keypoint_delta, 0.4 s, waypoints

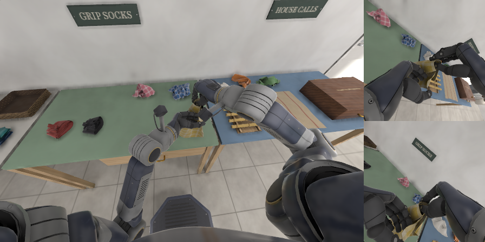R 56 331 358, -21 91 37, -44 -42 79, 0, tips 17 38 125, 21 51 126, 8 49 127, -13 47 122, -28 49 109. L 67 373 296, 94 23 23, 30 -31 -91, 36, tips 15 -21 125, 21 -72 125, 4 -72 126, -13 -73 122, -28 -75 110. Base. Camera 1492, 0 79 61, 100 0 0

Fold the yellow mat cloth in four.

R500500500t503534483i497479490m496489493r500500500l500500500 L501498495502499496499502504t500502500i500499500m500499500r500499500l500499500 B500500500
